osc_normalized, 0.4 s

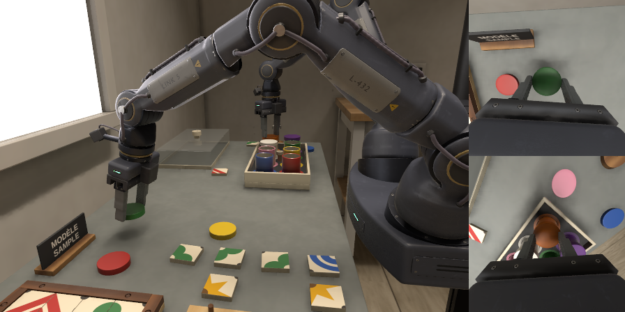R 401 -420 103, 0 0 -100, -72 -70 0, 46. L 658 164 68, 23 -4 -97, -15 -99 0, 59. Base. Camera 320 740 366, 18 -94 -29, -98 -18 -3

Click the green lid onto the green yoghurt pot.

[-0.005, -0.019, 0.128, -0.005, -0.002, 0.000, -0.40, -0.318, -0.482, 0.196, -0.005, -0.046, -0.020, 0.00, 0.000, 0.000, 0.000]
